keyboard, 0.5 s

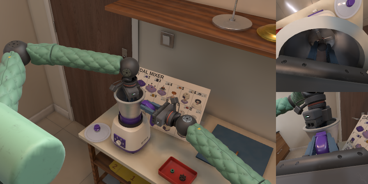R 34 750 880, -79 0 62, 62 0 79, 29. L -37 796 937, 0 100 0, -33 0 94, 24. Base. Camera 1039, 0 61 79, 100 0 0

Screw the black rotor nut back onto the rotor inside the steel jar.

R> f1 x29 L> d1 r8 e1 x24
